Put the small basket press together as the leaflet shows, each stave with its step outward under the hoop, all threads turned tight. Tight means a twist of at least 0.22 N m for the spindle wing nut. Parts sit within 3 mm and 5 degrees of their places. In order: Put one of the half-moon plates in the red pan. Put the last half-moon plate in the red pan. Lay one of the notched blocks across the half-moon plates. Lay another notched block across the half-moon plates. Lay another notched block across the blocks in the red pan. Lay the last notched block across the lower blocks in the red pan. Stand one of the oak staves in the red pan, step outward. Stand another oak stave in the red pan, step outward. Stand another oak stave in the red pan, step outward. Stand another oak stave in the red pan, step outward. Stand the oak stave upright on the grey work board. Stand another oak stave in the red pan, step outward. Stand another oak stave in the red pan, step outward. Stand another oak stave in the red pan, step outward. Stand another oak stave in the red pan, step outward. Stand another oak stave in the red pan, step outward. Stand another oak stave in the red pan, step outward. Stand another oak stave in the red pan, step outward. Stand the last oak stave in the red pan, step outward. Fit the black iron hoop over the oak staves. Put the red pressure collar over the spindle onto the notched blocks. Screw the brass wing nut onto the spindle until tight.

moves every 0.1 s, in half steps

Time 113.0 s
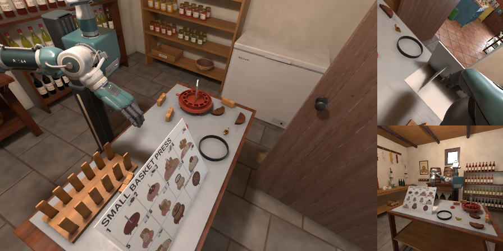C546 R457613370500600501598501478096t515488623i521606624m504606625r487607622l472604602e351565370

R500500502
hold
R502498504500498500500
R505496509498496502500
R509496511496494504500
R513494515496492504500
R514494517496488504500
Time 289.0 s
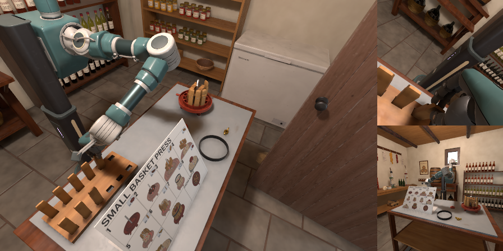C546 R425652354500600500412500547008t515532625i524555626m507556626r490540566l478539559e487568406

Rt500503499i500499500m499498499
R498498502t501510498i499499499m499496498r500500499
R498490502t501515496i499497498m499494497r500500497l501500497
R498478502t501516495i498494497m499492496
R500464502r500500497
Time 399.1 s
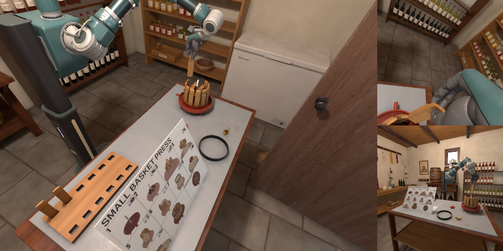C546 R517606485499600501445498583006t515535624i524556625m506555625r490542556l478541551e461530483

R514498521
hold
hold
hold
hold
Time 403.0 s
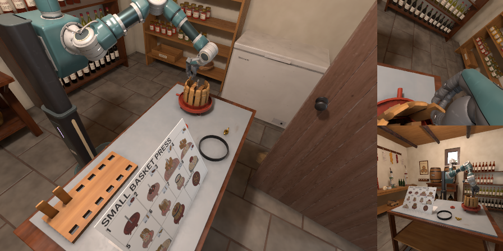C546 R519641487502600504444498583006t515534624i523556625m506555625r490543556l478541551e470547487

R498520500t500499500i500501500m500501500
R498508500500500498500t500499500i499501500m500501500
Rt500498500i500502500m500502500e505500494
R496494500t500498500i500503500m500503500
R496488498t500494500i500507500m500507500r500499501l500499501
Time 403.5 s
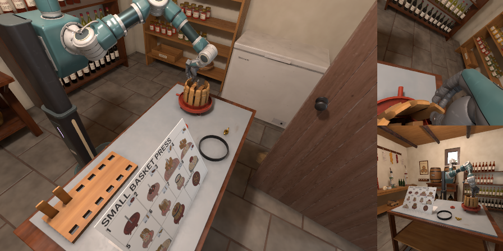C546 R519642488503600504444498583011t515532624i523558625m506558626r490543556l478541551e471548487

R496478498t500493500i500510500m500511500r500500503l501498503
R494458495t500495500r500499504l501498505
R489444487r500497504
R471456465500496500500r500498506
R454478437498494500500l500500502
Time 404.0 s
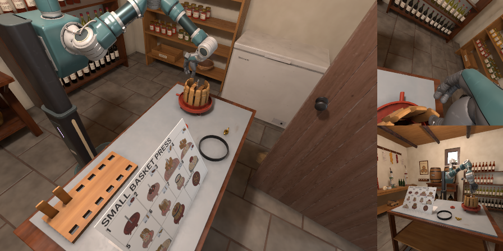C546 R516633484503600504443498582028t514525624i523568625m506569626r490540562l479539556e468542486

R440496414498492502500
R431506399500492502500r500500502l500500502
R426508393500492502500l500500502e513484467
R424506391498490502500
R424506391498490500500l500500501
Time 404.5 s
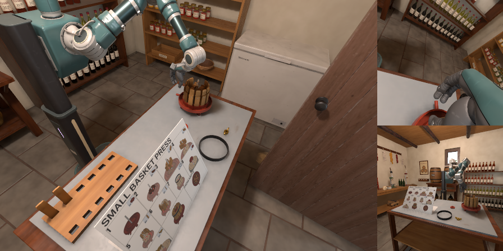C546 R497634455502600504437499577028t514525624i523568625m506569626r490540566l478539559e468536480

R424506391498490500500
R424506391498490502500
R424506391498490502500
R426508391498490502500
R426508391498490502500e534510435
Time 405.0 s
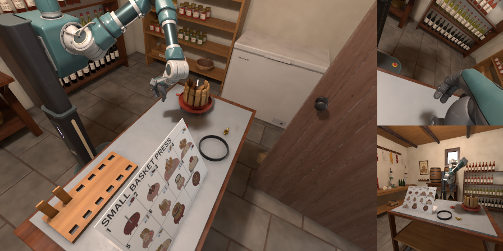C546 R478635426502600503430499572028t514525624i523568625m506569626r490540566l478539559e475536469

R424508391498490502500
R424506389498490502500
R424506389498490502500
R424506389498492500500
R424508389496492500500
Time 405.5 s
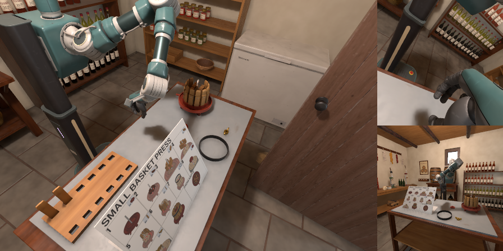C546 R459637397502600503425499566028t514525624i523568625m506569626r490540566l478539559e484541449

R424508389496490502500
R424506391498490502500
R424506389498490502500
R424508389498490500500
R424508389496490500500
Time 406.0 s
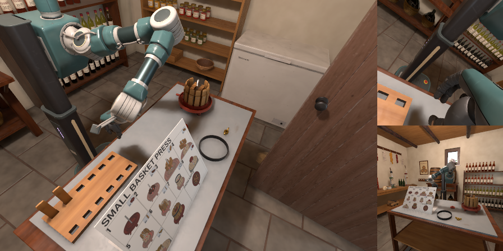C546 R440639368501600503420499560028t514525624i523568625m506569626r490540566l478539559e489553424

R424508389496490502500
R426506391496490502500
R426506391498490500500
R424506391498490500500
R424508391496490500500
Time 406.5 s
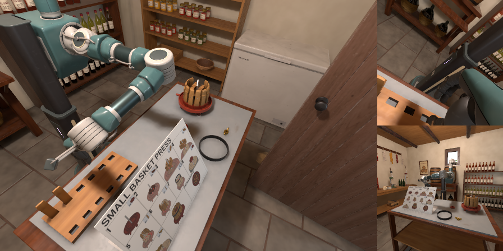C546 R420641339500600502415499553028t514525624i523568625m506569626r490540566l478539559e485577399

R426508393496490500500
R433510401496490500500
R441514416498492500500
R461516446498494500500
R480514472
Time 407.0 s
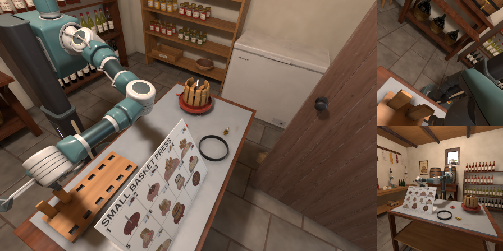C546 R406644317500600501412499547028t514525624i523568625m506569626r490540566l478539559e469597380

R495508491
hold
R500500502498500500500
hold
R498500502t501503500i501499500m500497499
R500508504t501505500i501497500m500494499
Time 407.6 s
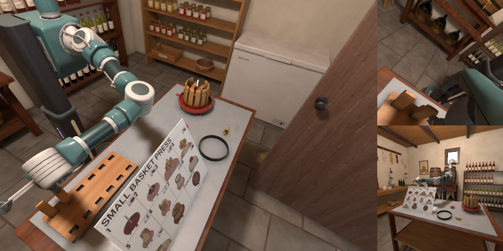C546 R406645316500600500412500547027t515526624i523568625m506568625r490540566l478539559e468598379

R500520504i500496500m500495500
R500524504t500504500i500496500m500496500
R498524504t500504500i500496500m500496500
R498520504i500496500m500495500
R500514502t500504500i500496500m500496500
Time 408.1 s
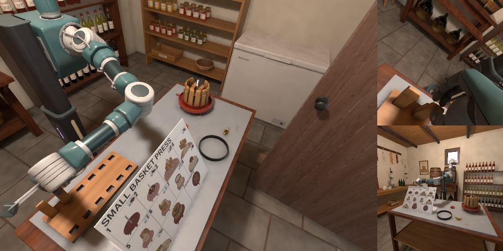C546 R406651317500600500412500547014t515532624i524562625m506560625r490540566l478539559e468600379

Rt500504500i500496500m500495500
Rt500504500i500496500m500495500
R498498504t500499500i500496500m500501500
Ri500496501m500501500
Ri500495500
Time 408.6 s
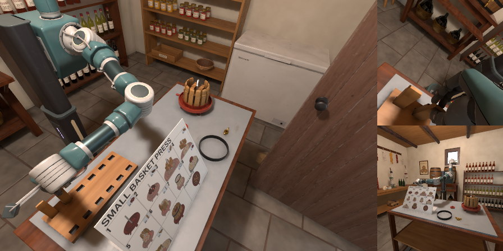C546 R406652317500600500411500547009t515533625i524556626m506558626r490540566l478539559e468600379

Rt500506499i499499499m500497499
R500490504t501512497i499498498m500494498r500500498l501500499
R500478504t501516495i498497498m500493497r500500497l501500497
R498464502i499494497
R500458502t501512496m499493497r500500497l501500497
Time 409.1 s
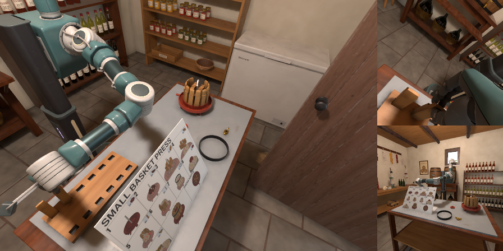C546 R406648317500600500411500547006t515536624i523557625m507557625r490540563l479539557e468599379

R501462506r500500497l501501498
R507470513500502500500l500501498
R523472536500506500500r500500497l500500498
R541468560500510500500l500500498
R560468586500514500500r500501497l500501498
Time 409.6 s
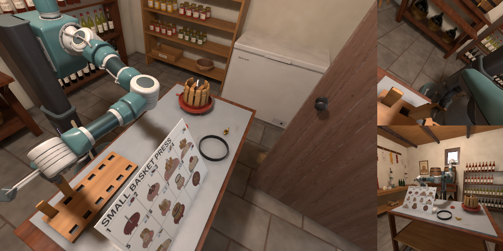C546 R411639323500600500413500550006t515536624i524556625m506557625r491540559l479540553e474592384

R571470603500518500500
R576472609502518500500
R576474609502518500500r499501499l500501499
R576474609502520500500
R576474609502520502500
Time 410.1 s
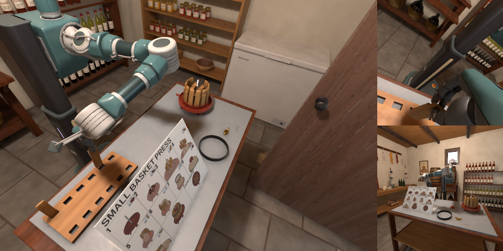C546 R430632351500600500423501564006t515536624i524556625m506557625r490541557l478541552e488568408

R576474609502520502500r500501499
R576474609502520500500
R576472609502520498500
R576474609502518500500
R576474609502518500500
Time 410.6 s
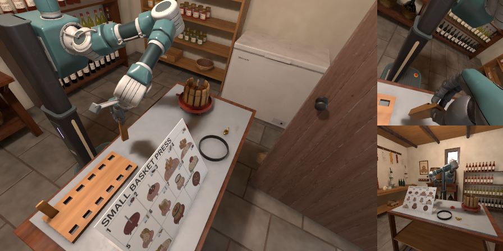C546 R448626377500600500434500575006t516536624i524556625m506557625r490542556l478542551e488549436

R576474609502520500500
R576474607502520498500
R576474607504520498500
R574474607504520498500e455454574
R574474607502520500500e441432557
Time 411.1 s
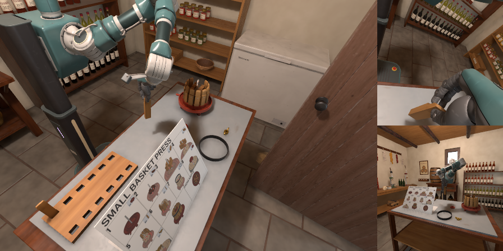C546 R471619409500600501449499586006t516536624i524556625m506557625r490542556l478542551e480539462

R574474607502518498500e437436546
R576474607502520498500e444452541
R578474608502520498500e454472544
R578472608502520498500e455470530
R576472607502520498500e461478527
